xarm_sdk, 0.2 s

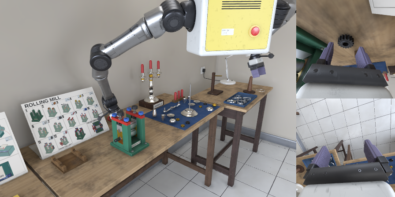R 327 -422 320, -31 -21 -93, -57 82 0, 94. L 312 482 48, -4 -30 -95, 99 -12 0, 62. Base. Camera -878 466 625, 94 -13 -32, -14 -99 -2
right.set_servo_cartesian([326.9, -421.6, 320.5, 179.9, -22.0, -145.0])
right.set_gripper_position(850)
left.set_servo_cartesian([312.2, 481.7, 48.0, -179.8, 17.9, 82.9])
left.set_gripper_position(564)
base.move(0.0, 0.0, 0.0)

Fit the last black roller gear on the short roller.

right.set_servo_cartesian([326.4, -422.1, 320.8, 179.9, -22.0, -145.0])
left.set_servo_cartesian([311.4, 480.6, 28.0, -179.7, 18.0, 82.9])
base.move(-0.1, 0.0, 0.0)
